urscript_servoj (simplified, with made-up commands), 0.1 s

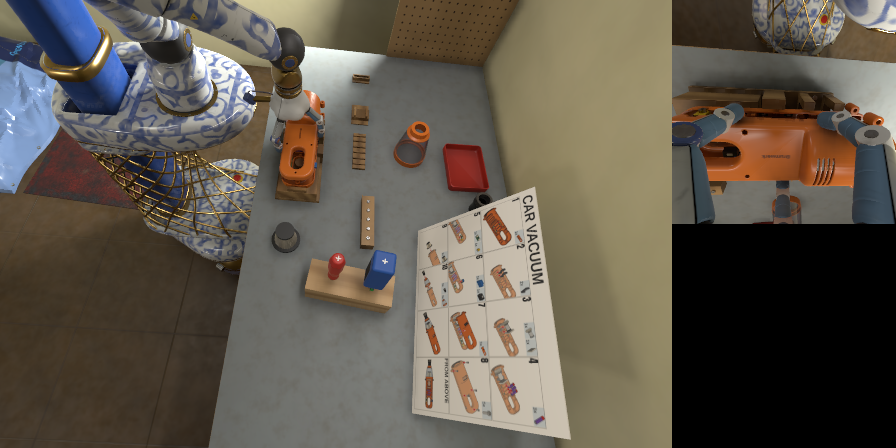R joints 93 36 84 133 -43 51 -44, 352 -107 876, 1 7 -100, 45 89 7, 103, tips 0 -58 146, 39 28 146, -63 34 145. Torso joints 470. Base. Camera 433 -708 1582, 6 44 -90, 100 4 8
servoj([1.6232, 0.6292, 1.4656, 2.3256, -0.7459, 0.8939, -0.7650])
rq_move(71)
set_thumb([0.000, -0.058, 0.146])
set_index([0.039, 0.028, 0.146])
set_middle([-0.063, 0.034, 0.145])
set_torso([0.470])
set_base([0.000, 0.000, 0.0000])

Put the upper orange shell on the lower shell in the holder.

servoj([1.6066, 0.6307, 1.4385, 2.3370, -0.7658, 0.8683, -0.7516])
rq_move(97)
set_thumb([0.000, -0.057, 0.146])
set_index([0.033, 0.028, 0.145])
set_middle([-0.055, 0.032, 0.147])
